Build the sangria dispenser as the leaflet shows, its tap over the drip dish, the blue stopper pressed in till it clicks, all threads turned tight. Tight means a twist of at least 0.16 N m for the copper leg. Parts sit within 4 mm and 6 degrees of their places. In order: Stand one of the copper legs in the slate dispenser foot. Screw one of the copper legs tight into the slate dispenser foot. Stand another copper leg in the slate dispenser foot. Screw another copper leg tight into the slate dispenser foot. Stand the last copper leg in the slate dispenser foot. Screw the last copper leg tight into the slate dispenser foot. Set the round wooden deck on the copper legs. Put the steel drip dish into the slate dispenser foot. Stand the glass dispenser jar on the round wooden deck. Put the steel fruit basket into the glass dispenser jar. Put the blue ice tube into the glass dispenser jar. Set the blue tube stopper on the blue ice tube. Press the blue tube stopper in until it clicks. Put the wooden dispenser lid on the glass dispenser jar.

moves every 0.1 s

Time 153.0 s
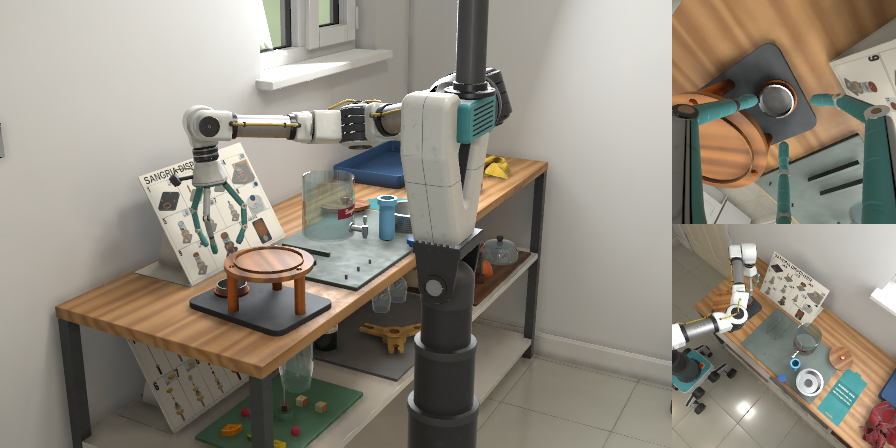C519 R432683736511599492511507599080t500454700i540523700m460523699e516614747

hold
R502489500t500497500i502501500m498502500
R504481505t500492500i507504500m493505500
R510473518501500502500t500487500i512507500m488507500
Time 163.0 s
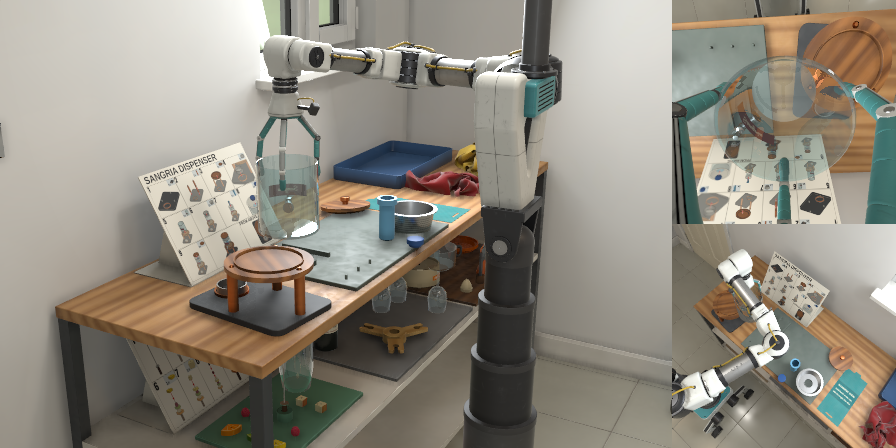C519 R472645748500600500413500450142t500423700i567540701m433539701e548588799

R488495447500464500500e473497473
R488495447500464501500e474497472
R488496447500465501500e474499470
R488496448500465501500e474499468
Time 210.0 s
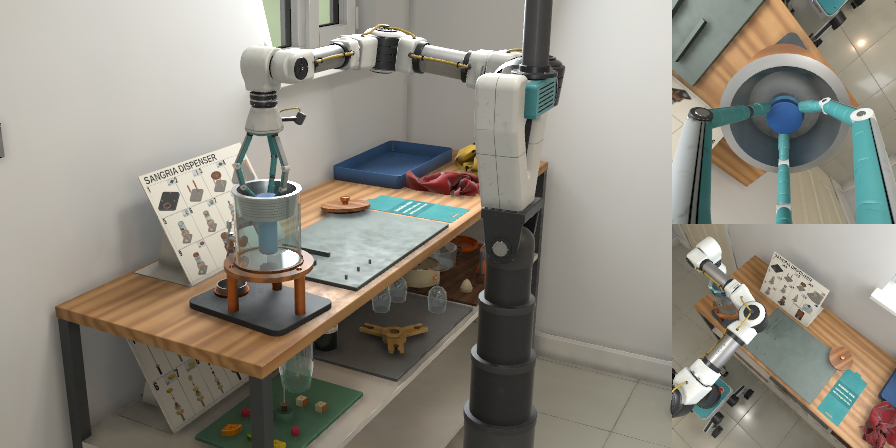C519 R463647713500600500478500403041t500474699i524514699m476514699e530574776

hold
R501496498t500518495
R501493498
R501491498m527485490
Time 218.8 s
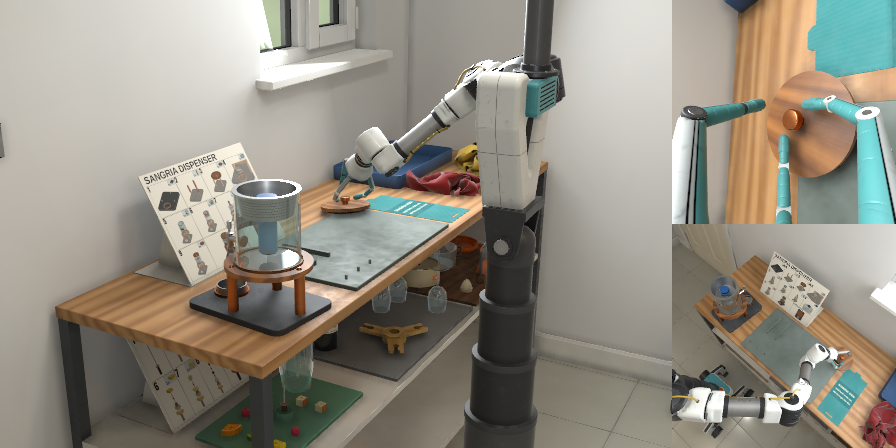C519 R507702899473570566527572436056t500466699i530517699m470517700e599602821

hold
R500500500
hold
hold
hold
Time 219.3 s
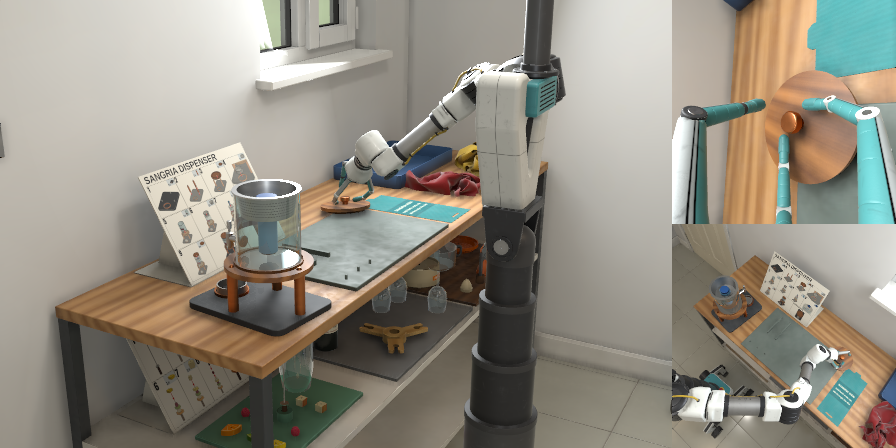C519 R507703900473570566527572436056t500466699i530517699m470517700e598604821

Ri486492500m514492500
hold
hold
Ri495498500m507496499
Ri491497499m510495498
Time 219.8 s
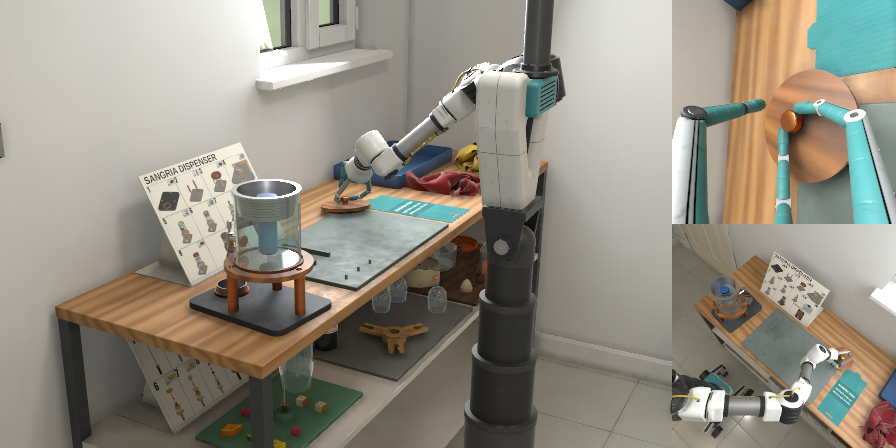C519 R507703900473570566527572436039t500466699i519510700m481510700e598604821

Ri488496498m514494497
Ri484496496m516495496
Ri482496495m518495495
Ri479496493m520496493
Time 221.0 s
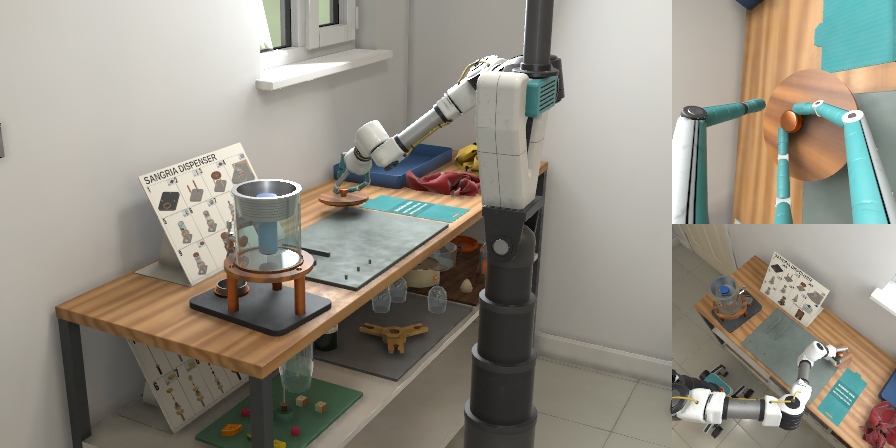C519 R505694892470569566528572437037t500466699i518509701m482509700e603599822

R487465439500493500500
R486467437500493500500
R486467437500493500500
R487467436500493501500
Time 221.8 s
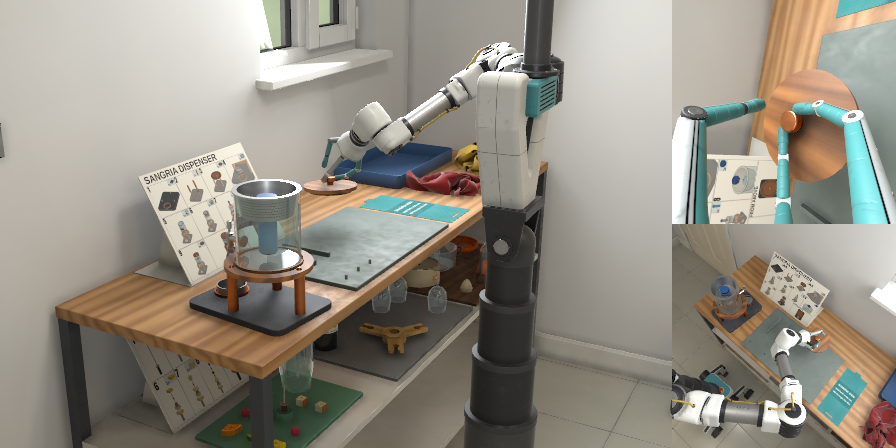C519 R495673851459568560537573443037t500466699i518510701m482509700e608590824

R486468437500493500500
R486467436500493500500
R486467436500493501500e485491499
R487467437501493501500e481490498
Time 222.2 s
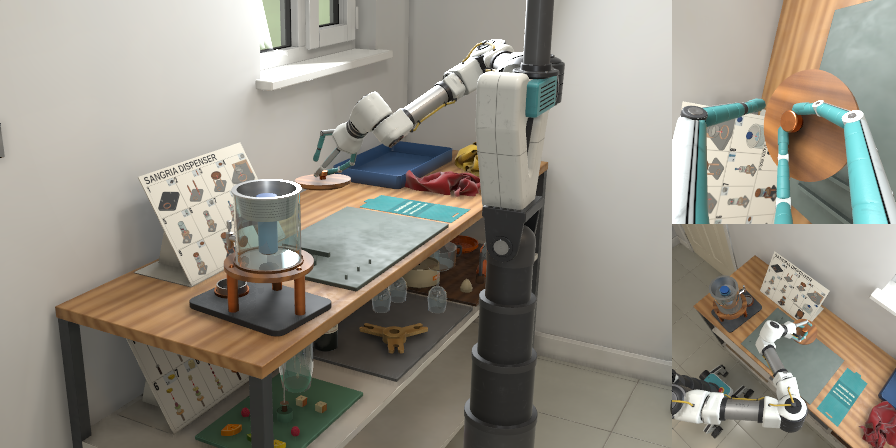C519 R490662830454568557541574446037t500466699i518510701m482509700e604588823

R486467437501493501500e479488498
R487468437500493500500e476490497
R487469436500493500500e473490496
R486467436500492501500e472487494
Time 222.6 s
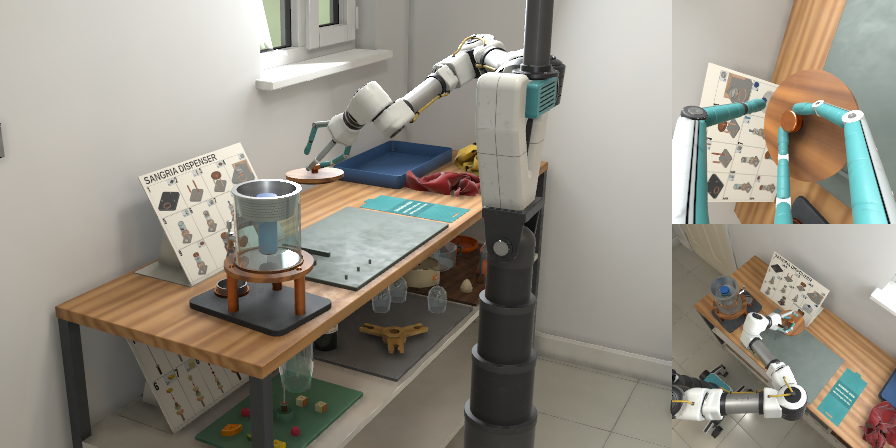C519 R485652809449567553545574450037t500466699i518510701m482509700e595585822

R486468436501492501500
R486468437501493501500
R486468437500493500500
R486468437500493500500
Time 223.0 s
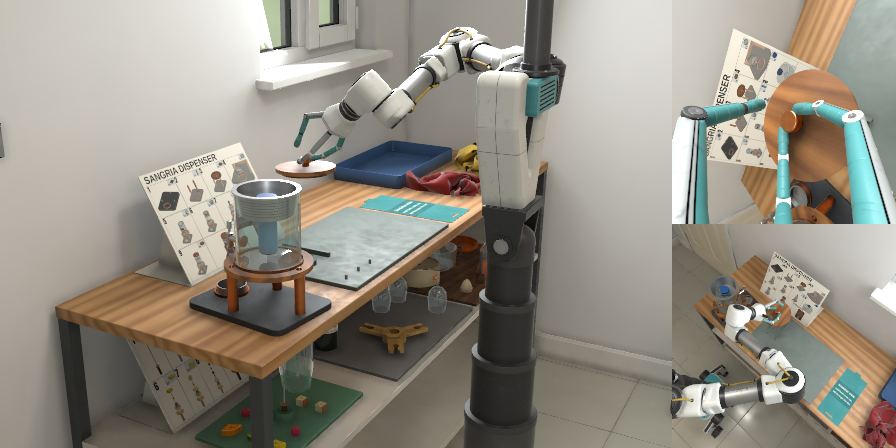C519 R480642789444566549548575455037t500466699i518510701m482509700e583580819

R487467436500493500500e461481483
R487468436500493501500e462479482
R487468436501493501500
R486471436501492501500
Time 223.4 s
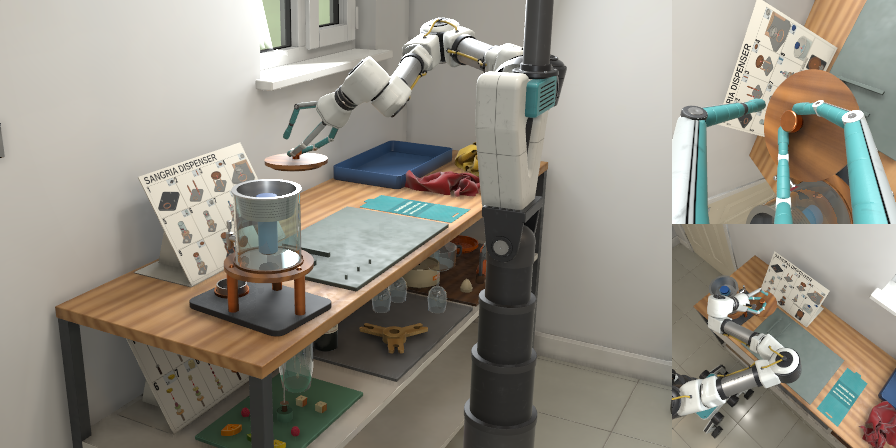C519 R475632768439566545551575459037t500466699i518510701m482509700e569573812

R486475434501492501500
R486481433501492501500
R485486431501492502500
R485492430502492502500
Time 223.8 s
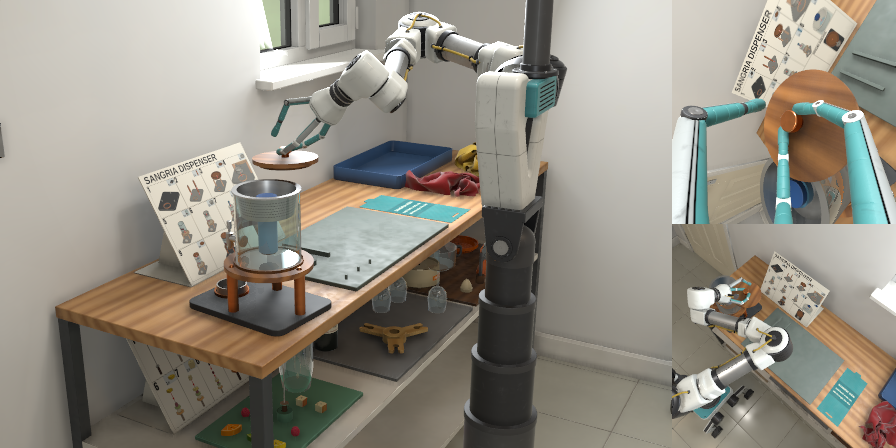C519 R470626745434564540554577465037t500466699i518510701m482509700e553569801

R485496430502493502500e456494457
R485498430502493502500
R486498432502493503500
R488498442502493503500
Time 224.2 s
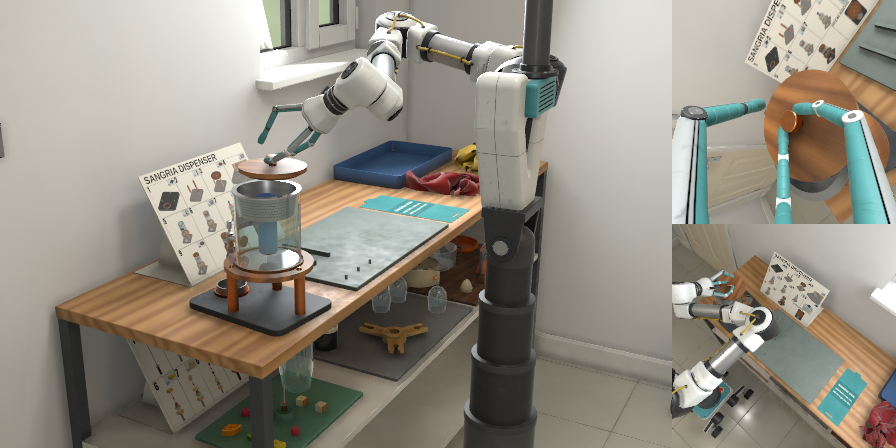C519 R464625723430561536554579471037t500466699i518510701m482509700e538567785

R491498455
R495498473501497501500
hold
hold
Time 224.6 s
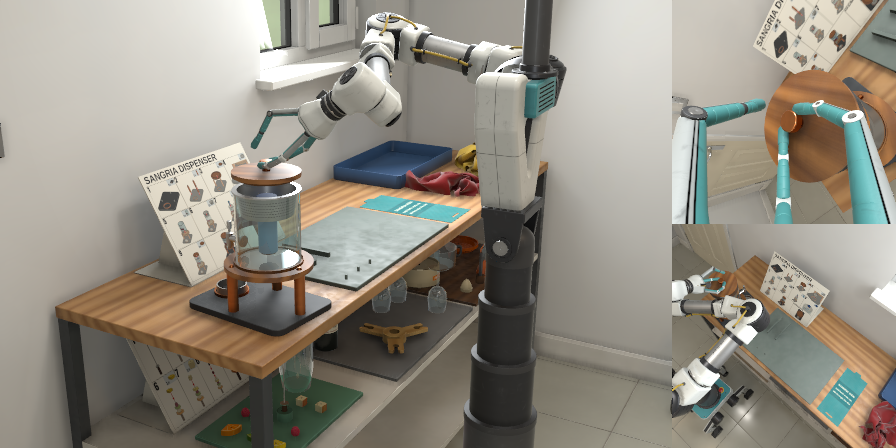C519 R462625714428560535554580474037t500466699i518510701m482509700e532567777

hold
hold
R501499498
hold
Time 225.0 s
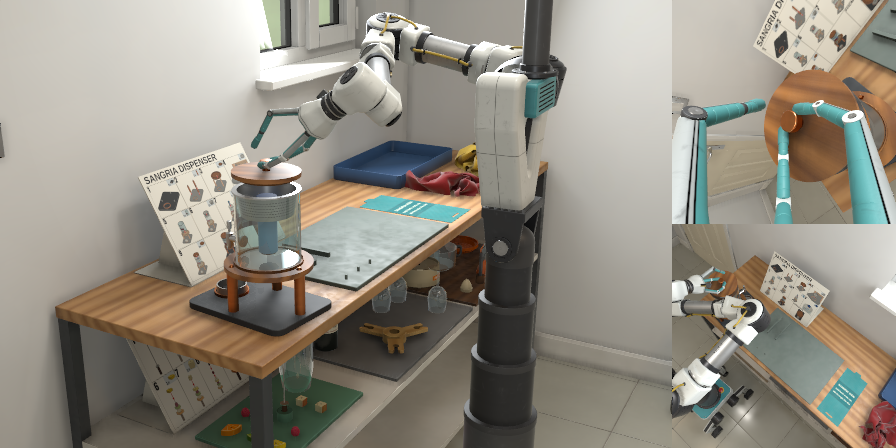C519 R462625714428560534554580474037t500466699i518510701m482509700e532567777

R501500497
hold
hold
hold
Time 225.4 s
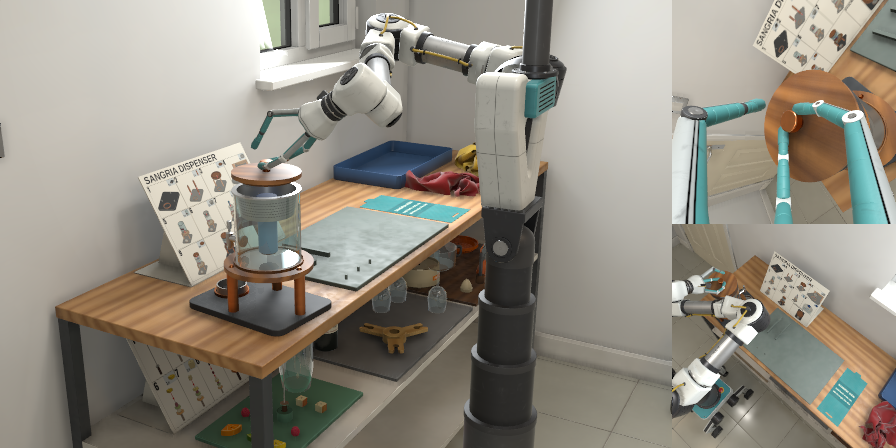C519 R462625714428560534554580474037t500466699i518510701m482509700e532567777

R500506498501500499500
R499513498
R499517498
R499515498500500499500
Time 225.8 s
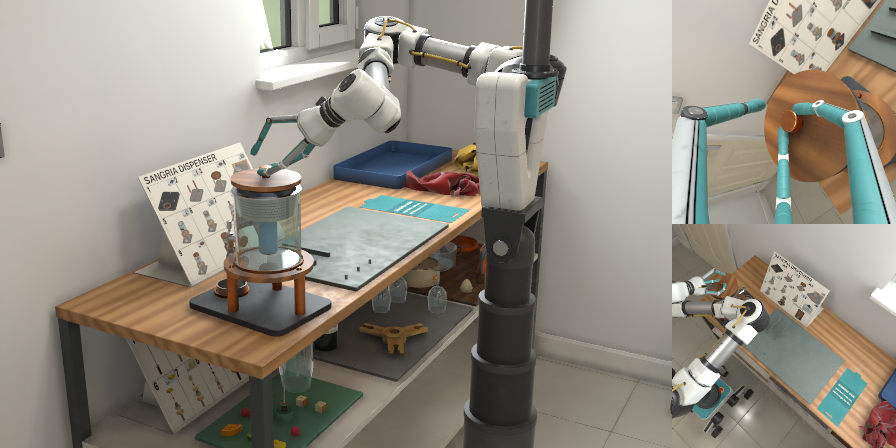C519 R462630714429561535555580475037t500466699i518510701m482509700e532569776

R500512498
R501509498
R501506498
hold
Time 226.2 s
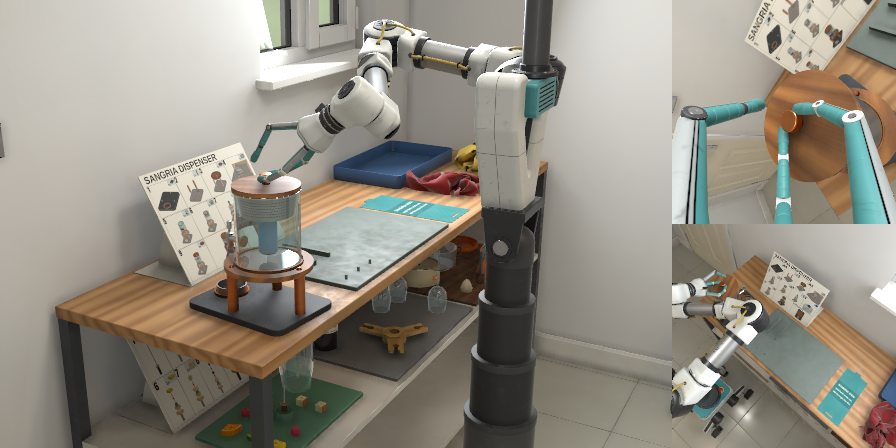C519 R462633714429561535556579474037t500466699i518510701m482509700e531571776

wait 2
Ri498499499m502500499
Ri499500500m501500500
Rt500499500i500501500m501500500
Rt500498500i500501500m500501500
R501500499t500497500i501501500m499501500
Rt500497500i501501500m498501500
Rt500495500i505504499m495504499
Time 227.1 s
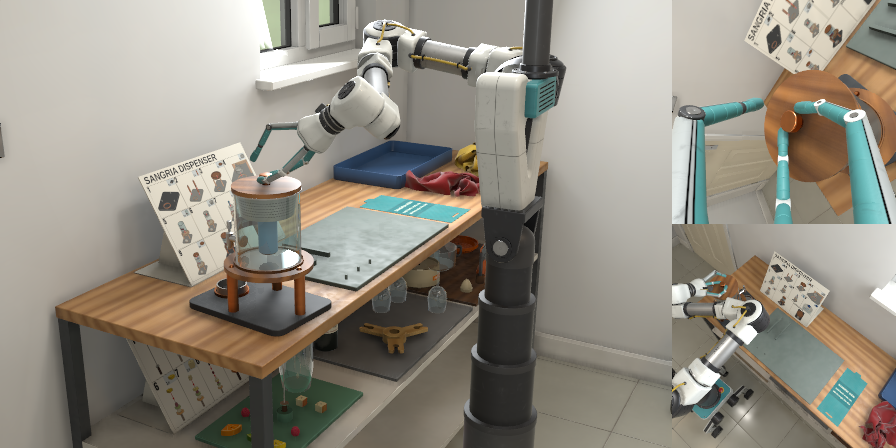C519 R462633714429561535556579474043t500463699i520511701m479510701e531571776

Rt500497500i509506499m491506499
Rt500499500i508505499
Rt500503500m496503499
R501498498t500504500
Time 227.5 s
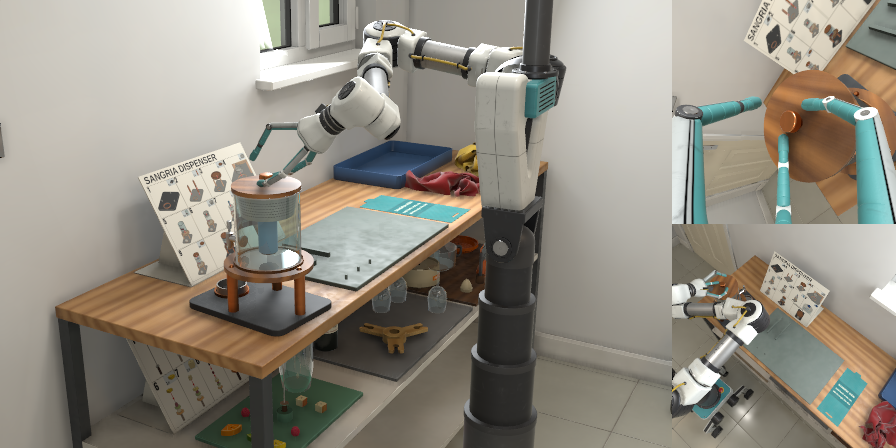C519 R462633714429561535556579474058t500461699i529517700m470516700e531571776

R503491497t500504500m501500500
R506482495t500504500
R513469492e504477498
R520460488e507458494
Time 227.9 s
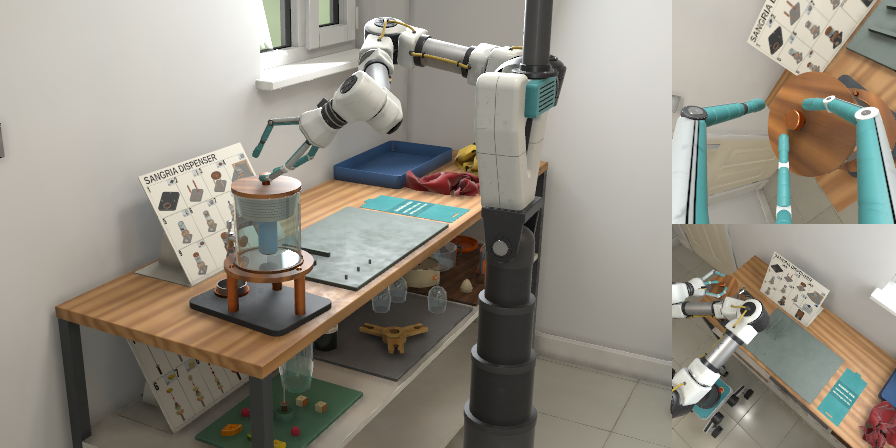C519 R463629713429561535556579474055t500466699i529517700m471516700e531568776

R526455485e511442490
R529455484e514439487
R527462486e513453489
R521471489e512464491
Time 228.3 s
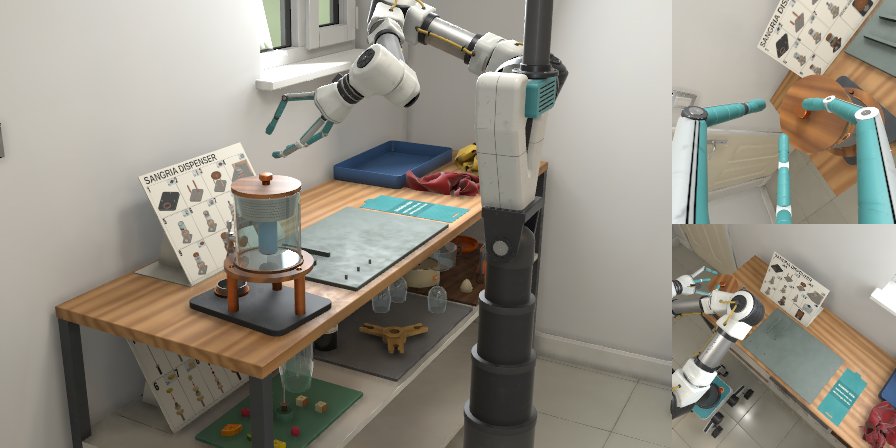C519 R472614709428561534555579475054t500466699i529517700m471516700e535550772

R512483493e508478495
hold
hold
R501499498
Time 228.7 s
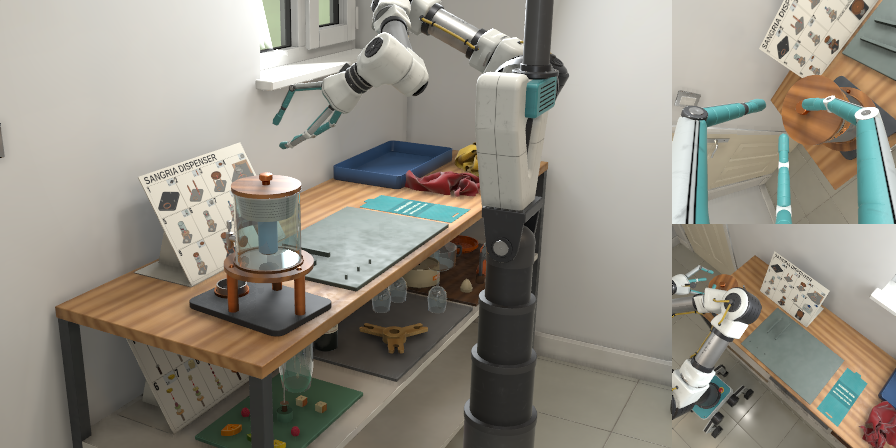C519 R475610707429561535556579474054t500466699i529517700m471516700e537544770

hold
hold
hold
hold
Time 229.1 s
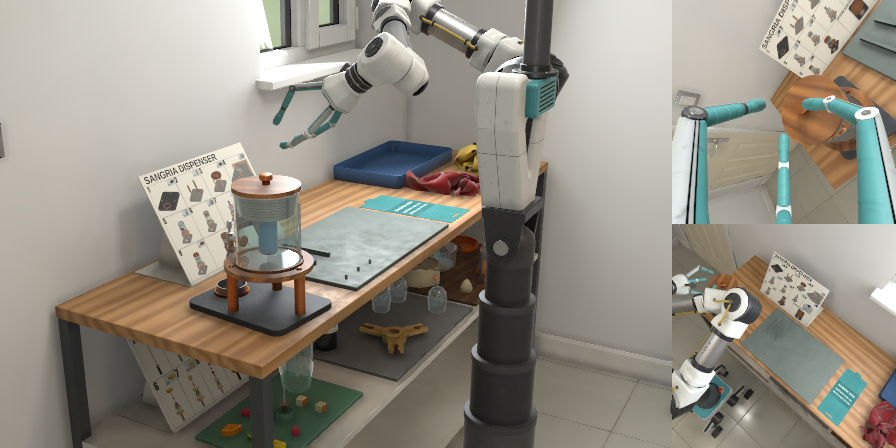C519 R475610707429561535556579474054t500466699i529517700m471516700e537544770

hold
hold
hold
hold
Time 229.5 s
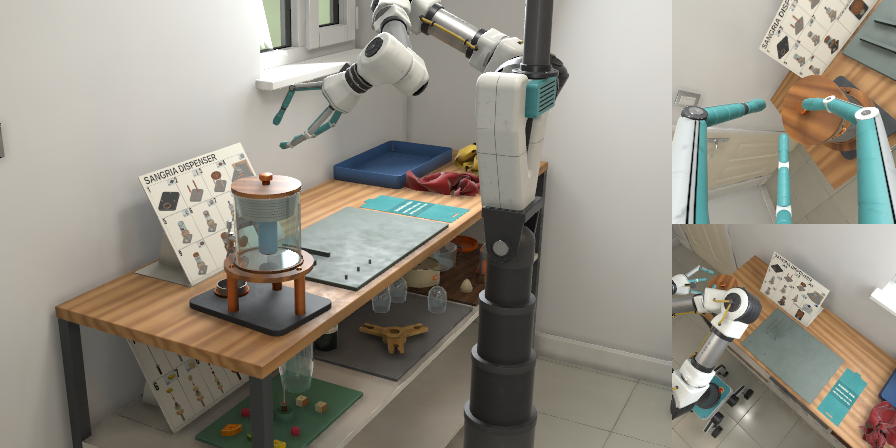C519 R475610707429561535556579474054t500466699i529517700m471516700e537544770

done
